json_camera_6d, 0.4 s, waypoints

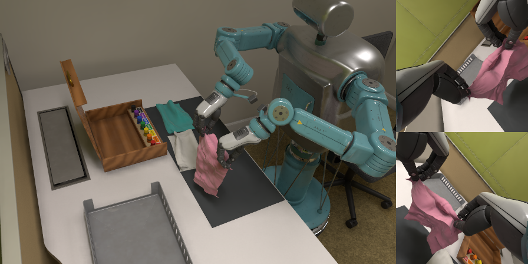R 17 0 1091, -17 79 59, -80 24 -55, 0, tips 18 38 123, 21 52 125, 4 43 123. L 80 91 991, -18 78 60, 95 -3 32, 0, tips 19 -37 123, 21 -51 124, 4 -41 123. Base. Camera 955, 5 -76 -65
{"right": {"position": [0.017, 0.000, 1.091], "rotation": [0.573, 0.570, -0.590, -0.801, 0.236, -0.550], "gripper": 0.000, "thumb": [0.018, 0.038, 0.123], "index": [0.021, 0.052, 0.125], "middle": [0.004, 0.043, 0.123]}, "left": {"position": [0.080, 0.091, 0.991], "rotation": [-0.264, -0.627, 0.733, 0.948, -0.031, 0.316], "gripper": 0.000, "thumb": [0.019, -0.037, 0.123], "index": [0.021, -0.051, 0.124], "middle": [0.004, -0.041, 0.123]}, "base": [0.000, 0.000, 0.000]}

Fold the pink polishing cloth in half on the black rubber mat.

{"right": {"position": [0.011, 0.010, 1.098], "rotation": [0.566, 0.572, -0.594, -0.806, 0.232, -0.545], "gripper": 0.000, "thumb": [0.019, 0.064, 0.110], "index": [0.019, 0.033, 0.115], "middle": [0.005, 0.037, 0.119]}, "left": {"position": [0.074, 0.102, 0.994], "rotation": [-0.273, -0.626, 0.731, 0.944, -0.029, 0.327], "gripper": 0.000, "thumb": [0.019, -0.063, 0.111], "index": [0.019, -0.034, 0.116], "middle": [0.005, -0.036, 0.119]}, "base": [0.000, 0.000, 0.000]}
